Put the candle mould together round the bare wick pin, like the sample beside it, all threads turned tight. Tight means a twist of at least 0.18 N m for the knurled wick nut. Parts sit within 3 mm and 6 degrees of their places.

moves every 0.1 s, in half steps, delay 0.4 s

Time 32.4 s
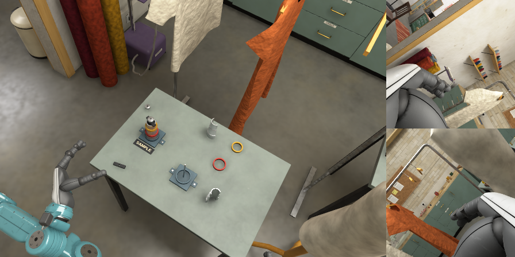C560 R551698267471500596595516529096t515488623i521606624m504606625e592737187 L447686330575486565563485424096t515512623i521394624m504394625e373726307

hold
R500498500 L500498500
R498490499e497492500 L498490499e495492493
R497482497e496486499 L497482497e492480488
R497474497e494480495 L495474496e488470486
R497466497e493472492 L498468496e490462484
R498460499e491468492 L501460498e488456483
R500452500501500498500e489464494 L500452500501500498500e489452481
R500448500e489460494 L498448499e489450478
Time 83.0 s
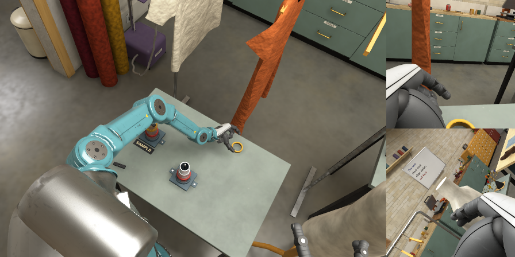C560 R566623270521500598597515479096t515488623i521606624m504606625e548669179 L573796402569567472462500408053t515500624i515407625m506457574e482713386

L509536495t500495500i500506500
L508530496t500499500i500501500
L506518499t500499500
hold
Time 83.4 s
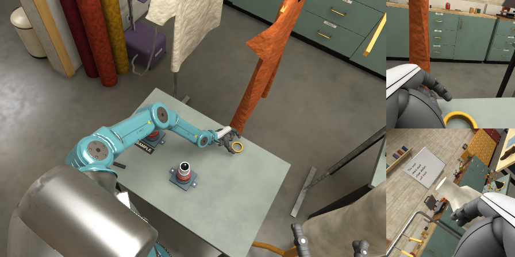C560 R566623270521500598597515479096t515488623i521606624m504606625e548669179 L575803401569567471462500408046t515496624i515412625m506457574e485720380

Li499498500
Li499498500
Lt499498500i499503500
L498504499500500503500t499492500i499505500
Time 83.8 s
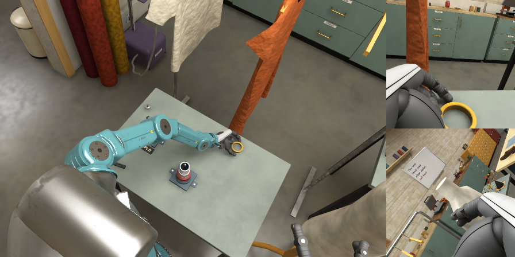C560 R566623270521500598597515479096t515488623i521606624m504606625e548669179 L576806400569566471462500408043t516494624i516415625m506457574e487725374

Lt499489500
Li499505500
Lt498497500i499505500
L500504497t498498500i499505500
Lt498498500
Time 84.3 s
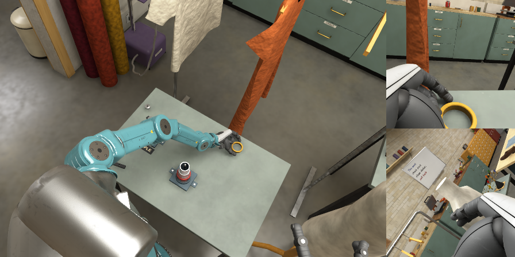C560 R566623270521500598597515479096t515488623i521606624m504606625e548669179 L576806401569567472462500408037t517489625i516416625m506457574e487725374

L500502497t499497500i500505500
L500498497
L497478497500500500500
L494454495500498497500t500489498i501511499m500500498
L480436487500496497500t501481496i501518497m500500497e476428565
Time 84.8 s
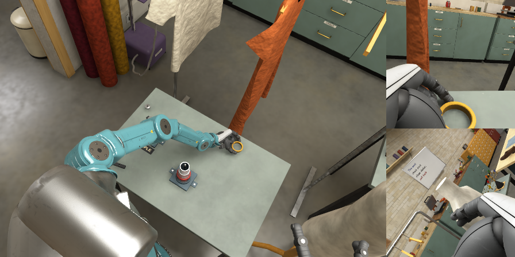C560 R566623270521500598597515479096t515488623i521606624m504606625e548669179 L576806401569567472462500408032t516485625i515419625m506457574e487724375

L463428476500494500500t501480496i501519497m500500497e475414567
L445428466499490502500t502479496i502521496m500500497
L431434458499488502500t501480496m500500497
L424440451500486500500m500500497
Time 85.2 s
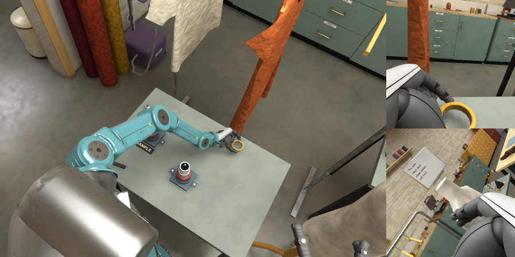C560 R566623270521500598597515479096t515488623i521606624m504606625e548669179 L574798399570566473463500407029t516483624i515421625m506457572e484715384

L422444447500484500500m500500497
L419450445500484500500e461472520
L417456444498484499500m500500497e472478513
L417458444498482499500
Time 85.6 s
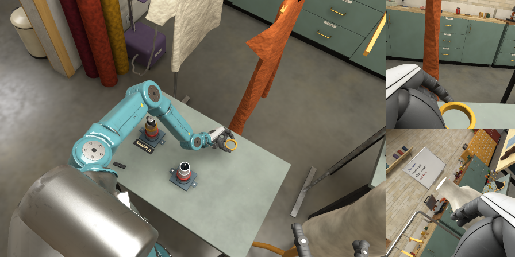C560 R566623270521500598597515479096t515488623i521606624m504606625e548669179 L560784391572567479472500404029t516483624i515421625m506457568e474701395

L417460444500482500500
L417462444500484500500t502480496m500499498
L417464444500486497500
L416466445500486497500
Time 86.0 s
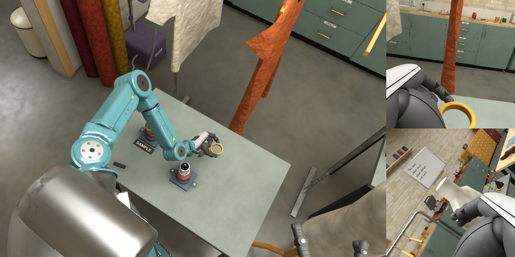C560 R566623270521500598597515479096t515488623i521606624m504606625e548669179 L542774380574567489485500401029t516483624i515421625m506457565e467696399

L416470445500488500500
L435494456500492500500
L461524472500494497500
L483540486
